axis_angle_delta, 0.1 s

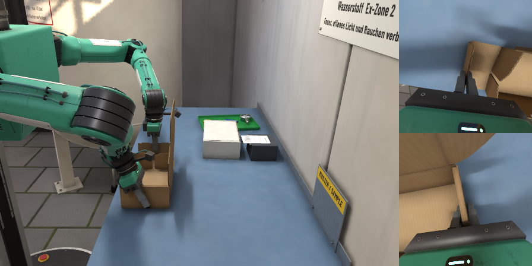R 473 -105 26, 42 -8 -90, -3 -100 8, 14. L 468 218 63, -1 2 -100, 1 -100 -2, 5. Base. Camera 620 -969 647, 2 92 -40, 100 -2 2

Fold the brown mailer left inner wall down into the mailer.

right position: 0.1 -0.2 -0.8; rotation: -0.74 -0.64 -0.21 2.1; gripper: 1.0
left position: -0.1 0.3 0.3; rotation: 0.32 -0.81 -0.49 0.5; gripper: 0.0
base: 0.0 0.0 0.0
